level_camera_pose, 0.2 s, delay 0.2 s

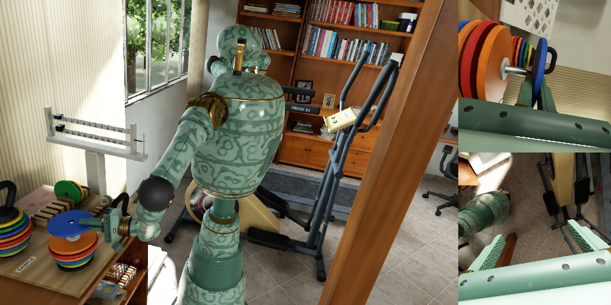R 213 388 1714, 0 100 0, 37 0 93, 110. L -404 674 794, -100 1 -5, -1 -100 2, 10. Base. Camera 853, 5 41 91, 99 -12 0
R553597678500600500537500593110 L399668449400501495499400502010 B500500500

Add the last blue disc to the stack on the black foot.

R553597679 L399676449400499495501400502000
